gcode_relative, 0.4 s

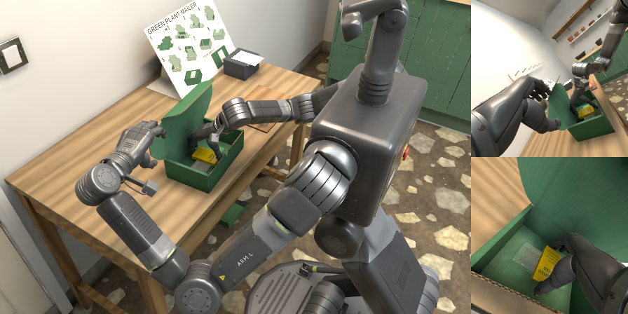R 457 1 881, 0 0 -100, 100 9 0, 96, tips 15 -9 124, 21 102 126, 4 103 125, -13 103 122, -27 101 104. L 430 229 1097, 15 -65 -74, -17 72 -67, 56, tips 15 -11 124, 21 -82 125, 4 -82 125, -13 -83 122, -28 -85 109. Base. Camera -131 748 1767, 39 -61 -69, -84 -53 0

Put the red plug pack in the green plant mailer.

T1 G91 G1 X-5.7 Y-12.4 Z54.3 A0.0 B0.0 C0.0 S96.0
